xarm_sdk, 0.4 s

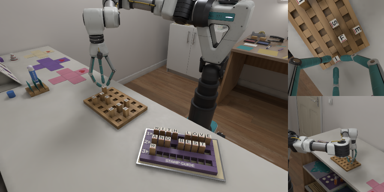R 510 -370 76, 0 0 -100, 42 -91 0, 26, tips 0 -19 199, 17 10 200, -17 10 199. Base. Camera 950 220 477, -66 -51 -56, -61 79 0
arm.set_servo_cartesian([509.8, -370.3, 75.6, 179.9, 0.0, 24.6])
arm.set_gripper_position(128)
arm.move_thumb(0.0, -19.4, 199.1)
arm.move_index(17.0, 9.6, 199.9)
arm.move_middle(-17.2, 9.9, 199.1)
base.move(0.0, 0.0, 0.0)

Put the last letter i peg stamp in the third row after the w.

arm.set_servo_cartesian([510.6, -370.1, 62.2, 179.8, 0.1, 24.5])
arm.set_gripper_position(129)
arm.move_thumb(0.0, -19.4, 199.0)
arm.move_index(17.0, 9.6, 199.8)
arm.move_middle(-16.8, 9.9, 199.2)
